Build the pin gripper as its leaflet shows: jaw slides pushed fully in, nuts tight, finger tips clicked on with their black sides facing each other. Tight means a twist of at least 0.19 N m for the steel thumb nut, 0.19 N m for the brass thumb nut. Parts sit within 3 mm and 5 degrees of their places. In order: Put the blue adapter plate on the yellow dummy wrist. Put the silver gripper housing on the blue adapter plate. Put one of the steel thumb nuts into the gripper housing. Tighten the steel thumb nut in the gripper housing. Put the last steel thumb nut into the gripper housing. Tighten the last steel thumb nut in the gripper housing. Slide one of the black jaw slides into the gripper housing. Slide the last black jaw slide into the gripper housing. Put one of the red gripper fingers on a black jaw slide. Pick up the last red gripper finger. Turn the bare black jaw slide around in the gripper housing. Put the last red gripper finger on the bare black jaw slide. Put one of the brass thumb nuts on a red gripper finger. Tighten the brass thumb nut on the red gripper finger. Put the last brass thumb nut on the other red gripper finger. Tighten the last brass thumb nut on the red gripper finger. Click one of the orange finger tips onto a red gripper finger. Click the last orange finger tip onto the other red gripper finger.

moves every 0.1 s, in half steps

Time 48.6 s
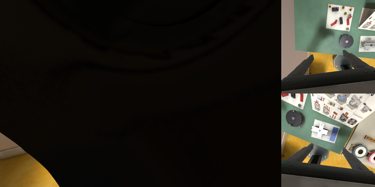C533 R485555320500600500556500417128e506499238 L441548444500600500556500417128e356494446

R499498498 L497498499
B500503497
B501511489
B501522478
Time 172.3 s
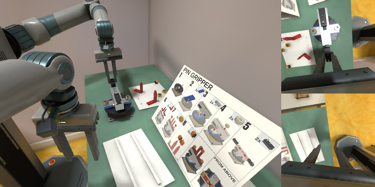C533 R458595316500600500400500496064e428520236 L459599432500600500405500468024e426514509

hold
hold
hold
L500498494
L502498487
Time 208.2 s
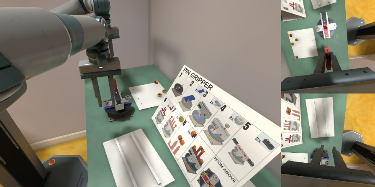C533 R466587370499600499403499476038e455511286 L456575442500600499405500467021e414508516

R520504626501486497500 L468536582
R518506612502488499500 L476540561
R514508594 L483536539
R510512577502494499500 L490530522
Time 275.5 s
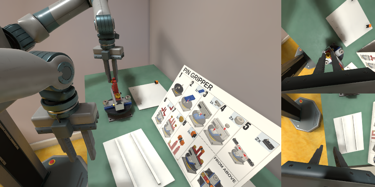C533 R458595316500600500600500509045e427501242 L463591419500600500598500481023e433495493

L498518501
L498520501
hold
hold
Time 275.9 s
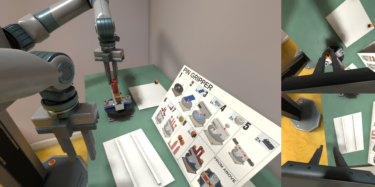C533 R458595316500600500600500509045e427501242 L463594419500600500598500481023e434497493

hold
hold
hold
L498500501500546500500e503506497
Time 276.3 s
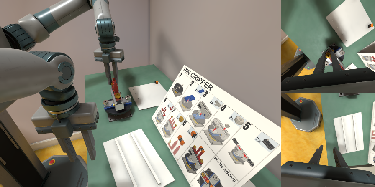C533 R458595316500600500600500509045e427501242 L463594419500600500598500481023e434497493

L498500501500592500500
L498500501500632500500
L497500499500648500500e507526508
L497500499500654500500
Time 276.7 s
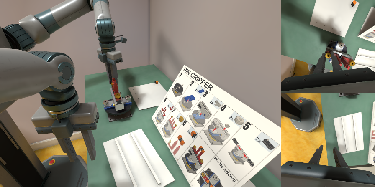C533 R458595316500600500600500509045e426501242 L463594419500600500566500425023e434500494

L497500499500654500500
L497500499500656500500e506526506
L497500499500656500500
L497500499500656500500
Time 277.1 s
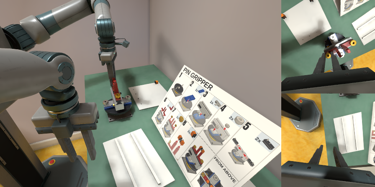C533 R458595316500600500600500509045e426501242 L463594419500600500488500401023e435504496

L497500499500656500500e506524504
L498500501500656500500
L498500501500656500500
L498500501500656500500e506524504
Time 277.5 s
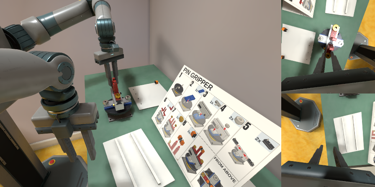C533 R458595316500600500600500509045e426501242 L463594419500600500419500442023e435507497

L498500501500656500500
L498500501500656500500e506518500
L498500501500656500500
L498500501500656500500e504516501
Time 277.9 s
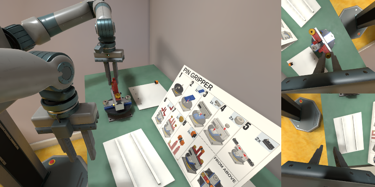C533 R458595316500600500600500509045e426501242 L463594419500600500402500521023e436510498

L500500500500656500500
L500500500500656500500
L500500500499656498500e504518501
L500500500499656498500
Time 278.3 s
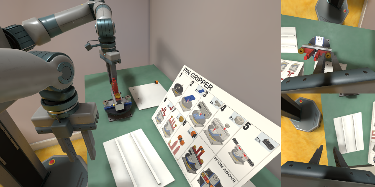C533 R458595316500600500600500509045e426501242 L463594419500600500450500586023e436513498

L500500500499656498500
L499500498500656500500e504514501
L499500498500656500500
L499500498500658500500
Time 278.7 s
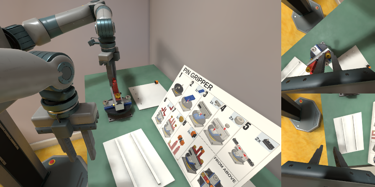C533 R458595316500600500600500509045e426501242 L463594419500600500530500595023e437515498

L499500498500650500500e504516501
L499500498500610500500
L499500498500566500500
hold
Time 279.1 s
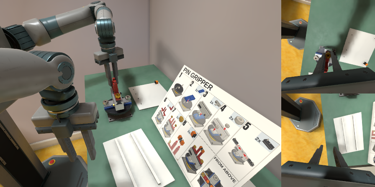C533 R458595316500600500600500509045e426501242 L463594419500600500577500564023e437517499

hold
hold
hold
L499500498500498500510
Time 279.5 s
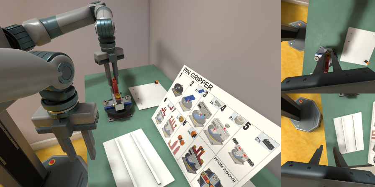C533 R458595316500600500600500509045e426501242 L463594419500600500579500562023e437517499

L499500498500498500507
hold
hold
L496498501499492498500
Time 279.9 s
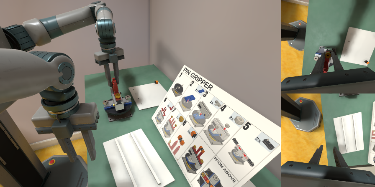C533 R458595316500600500600500509045e426501242 L463595419500600501578500562030e437517499

L496498501499454498500
L498498501500408500500e499490498
L498498501500372500500
L497498499500354500500
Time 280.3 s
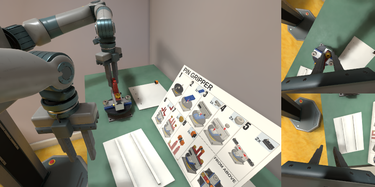C533 R458595316500600500600500509045e426501242 L463594419500600500542500591030e437516499

L497498499500348500500e501488496
L498498501500346500500
L498498501500344500500e499482496
L498498501500344500500
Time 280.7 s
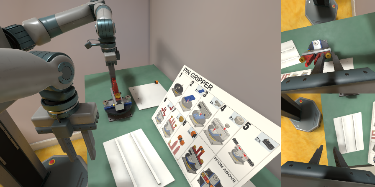C533 R458595316500600500600500509045e426501242 L463595419500600500462500593030e436514498

L497498499500344500500
L498498501500344500500e499482492
L498498501500344500500
L498498501502344499500
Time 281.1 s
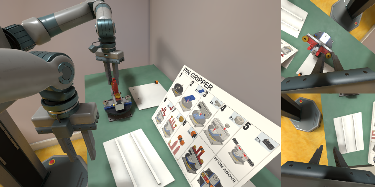C533 R458595316500600500600500509045e426501242 L463594419500600499406500534030e436511498

L498498501502344499500e501482491
L498498501500344500500
L498498501500344500500e498480494
L498498501500344500500
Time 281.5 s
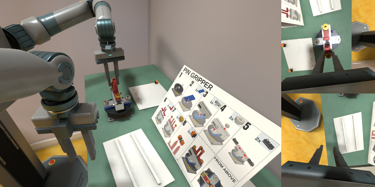C533 R458595316500600500600500509045e426501242 L463594419500600500411500454030e436509497

L496498501500344500500
L497498499500344500500e499478490
L497498499500344500500
L497498499500344500500
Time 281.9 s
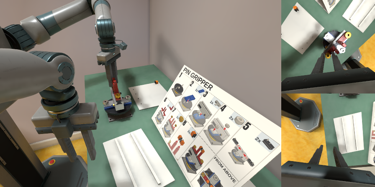C533 R458595316500600500600500509045e426501242 L463594419500600500475500403030e435505496

L498498501500344500500e499476490
L498498501500344500500
L498498501500344500500
L498498501500344500500e498476488
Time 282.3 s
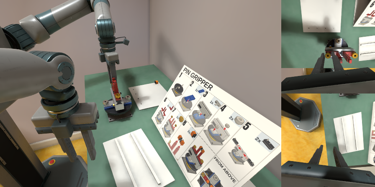C533 R458595316500600500600500509045e426501242 L463594419500600500555500416030e435502495

L498498501500344500500
L498498501500352500500
L498496501499390498500
L498498501499434498500
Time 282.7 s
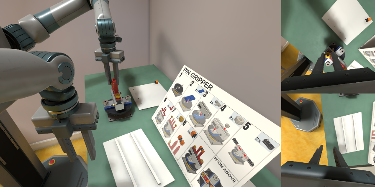C533 R458595316500600500600500509045e426501242 L463594419500600500596500474030e434498493

hold
L498498501500490500500
hold
L497498499
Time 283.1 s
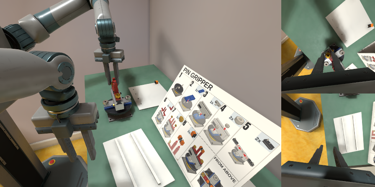C533 R458595316500600500600500509045e426501242 L463594419500600500598500481030e434498493

L497498499500500500470
hold
hold
hold
L498498501500508500500
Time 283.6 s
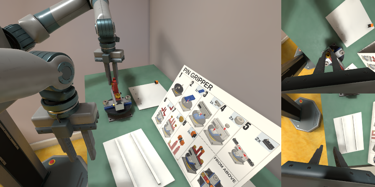C533 R458595316500600500600500509045e426501242 L463594419500600500598500481023e434498493

L498498501500546500500e502502499
L498498501500592500500
L498498501500628500500
L498498501500646500500
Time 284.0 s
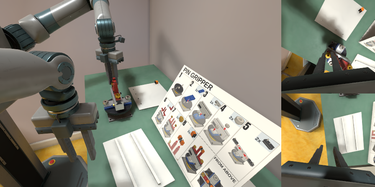C533 R458595316500600500600500509045e426501242 L463594419500600500579500439023e434499494

L498500501500652500500e506526506
L498500501500654500500
L498500501500656500500
L498500501502656499500e508524504
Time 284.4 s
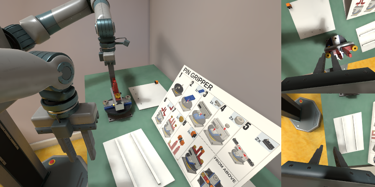C533 R458595316500600500600500509045e426501242 L463594419500600499509499400023e435503496

L497500499502656499500
L499500498502656499500e508520504
L499500498500656500500
L499500498500656500500e506520504
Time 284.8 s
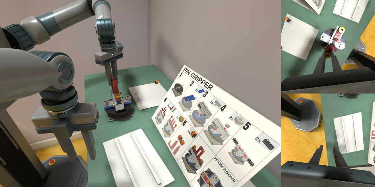C533 R458595316500600500600500509045e426501242 L463594419499600500433500426023e435507496

L499500498500656500500
L499500498499656498500
L499500498499656498500e505522503
L499500498499656498500
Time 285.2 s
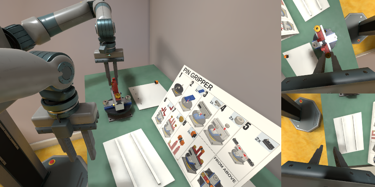C533 R458595316500600500600500509045e427501242 L463594419499600500401499490023e436510497

L499498498499656498500e503516503
L499498498500656500500
L497498499500658500500e503516503
L497498499498658501500
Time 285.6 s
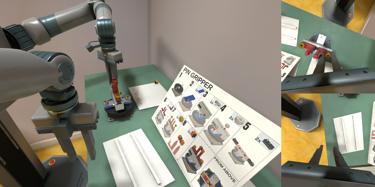C533 R458595316500600500600500509045e427501242 L463594419500600501433499574023e436512498

L497498499498656501500e503520503
L497498499498656501500
L497498499498656501500e503514501
L497498499498656501500
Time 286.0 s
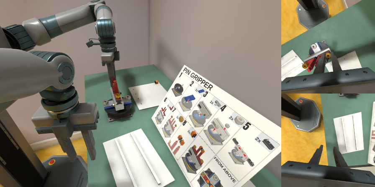C533 R458595316500600500600500509045e426501242 L463594419500600501510500599023e437515498

L497498499498656501500
L497498499498648501500e503514501
L497498499498610501500
L497498499499566498500
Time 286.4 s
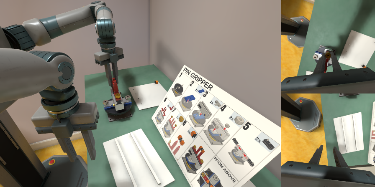C533 R458595316500600500600500509045e426501242 L463594419500600500573500568023e437517499

hold
hold
hold
hold
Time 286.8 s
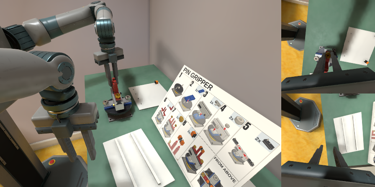C533 R458595316500600500600500509045e426501242 L463594419500600501578499562023e437517499

L498498501498500501510
L498498501498500501508
hold
hold
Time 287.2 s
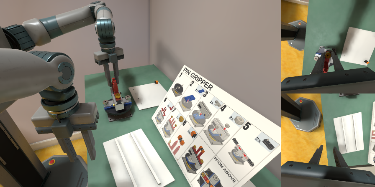C533 R458595316500600500600500509045e426501242 L463594419500600500578500562031e437517499

L498498501500492500500
L498498501500454500500
L497498499500408500500
L497498499500372500500e502488493
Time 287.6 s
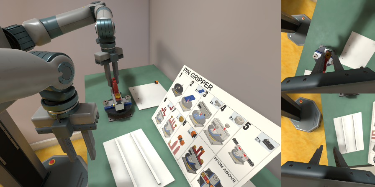C533 R458595316500600500600500509045e426501242 L463594419500600500559500581031e437517499

L497498499500354500500
L498498501500348500500
L498500501500346500500e500486494
L498500501500344500500
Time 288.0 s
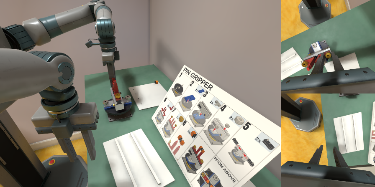C533 R458595316500600500600500509045e426501242 L463595419500600500482500598031e436515499

L498498501500344500500
L498498501500344500500e500482494
L498498501500344500500
L498498501500344500500
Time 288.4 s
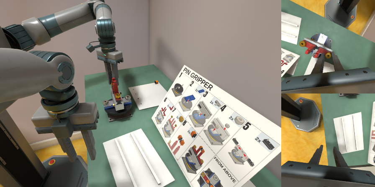C533 R458595316500600500600500509045e426501242 L463595419500600500415500553031e436512498

L497498499500344500500e501482491
L497498499500344500500
L498498501500344500500e499478492
L498498501500344500500
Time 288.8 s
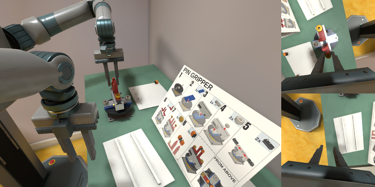C533 R458595316500600500600500509045e427501242 L463595419500600500404500473031e436510497

L498498501500344500500
L498498501500344500500e499482492
L498498501500344500500
L498498501500344500500e499476490
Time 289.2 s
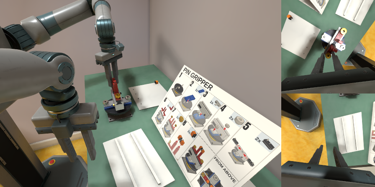C533 R458595316500600500600500509045e427501242 L463594419500600500455500411031e435507496

L497498499500344500500
L496498501500344500500e499476490
L497498499500344500500
L498498501500344500500e499480490
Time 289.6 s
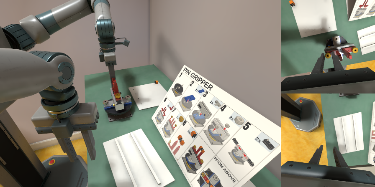C533 R458595316500600500600500509045e427501242 L463594419500600500536500407031e435503495

L498498501500344500500
L498498501499344498500e496474489
L498498501499350498500
L498498501499390498500
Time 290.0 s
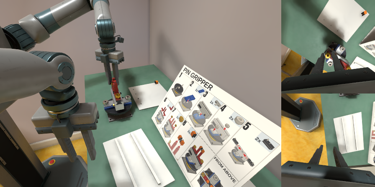C533 R458595316500600500600500509045e426501242 L463594419500600500593500463031e434499494

L497498499500434500500
hold
hold
hold
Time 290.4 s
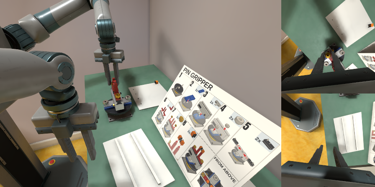C533 R458595316500600500600500509045e426501242 L463595419500600501598500481031e434498493

hold
L498498501499500498470
hold
hold
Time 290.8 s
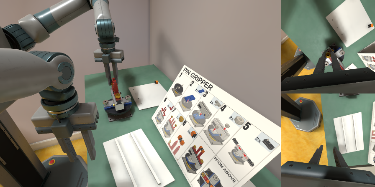C533 R458595316500600500600500509045e426501242 L463594419500600500598500482023e434498493

hold
L498498501500508500500
L498498501500548500500
L498498501500592500500e504516505
L498498501500628500500
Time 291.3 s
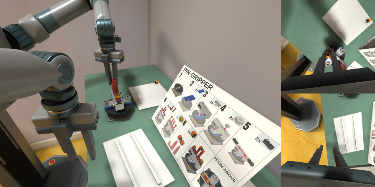C533 R458595316500600500600500509045e426501242 L463594419500600500593500463023e434499494

L498498501500646500500e506526506
L500498500500652500500
L500500500500654500500e505524509
L500500500500656500500
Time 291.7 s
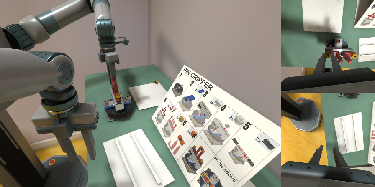C533 R458595316500600500600500509045e426501242 L463594419500600500540500408023e435503495

L500500500500656500500e506522504
L500500500500656500500
L500500500500656500500e506522504
L499500498500656500500
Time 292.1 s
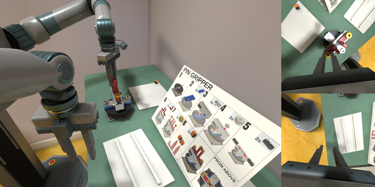C533 R458595316500600500600500509045e426501242 L463594419500600500459500409023e435506497

L499500498499656498500e505520503
L499500498499656498500
L499500498499656498500
L499500498500656500500e505520503
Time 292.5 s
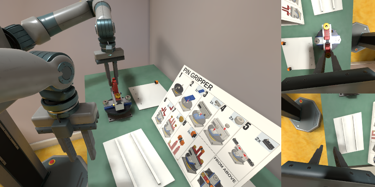C533 R458595316500600500600500509045e427501242 L463594419500600500405500469023e436509497

L499500498500656500500
L499500498500656500500
L499500496500658500500e505516503
L497500497498658501500
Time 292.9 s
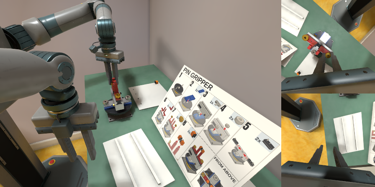C533 R458595316500600500600500509045e426501242 L463595419499600500413499550023e436512498

L497500497498656501500
L497500499498656501500e503518503
L497500499500656500500
L497498499500656500500
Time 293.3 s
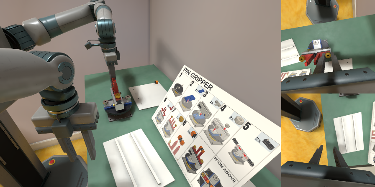C533 R458595316500600500600500509045e426501242 L463595419500600500479500598023e437515498

L497498499500656500500e504516501
L497498499498656501500
L498498501498650501500e503516501
L498498501500610500500
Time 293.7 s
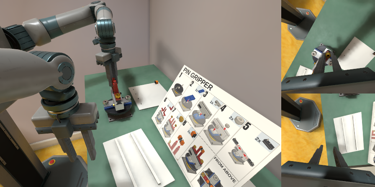C533 R458595316500600500600500509045e426501242 L463595419500600500558500582023e437517499

L498498501500566500500
hold
hold
hold
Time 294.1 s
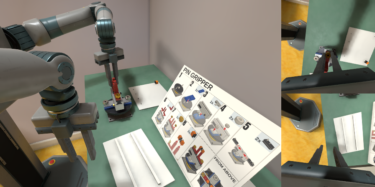C533 R458595316500600500600500509045e426501242 L463595419500600500578500562023e437518499

hold
L498498501500500500510
L498498501500500500508
hold
